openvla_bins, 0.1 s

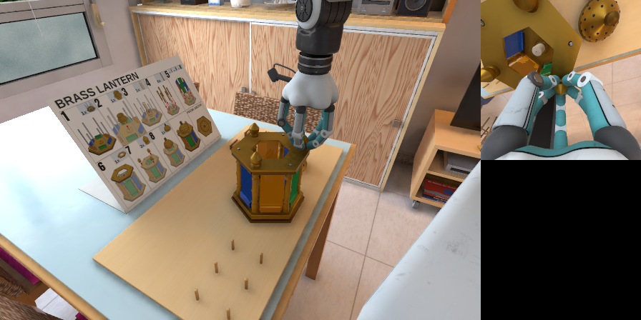R 136 -43 584, 1 82 58, 98 11 -18, 19, tips 0 -17 147, 16 -5 147, 10 15 146, -11 15 146, -17 -5 147. Camera 488, -1 -82 -58

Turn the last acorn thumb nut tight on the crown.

128 128 128 128 160 151 32 128 128 128 128 128 128 128 128 128 128 128 128 128 128 128
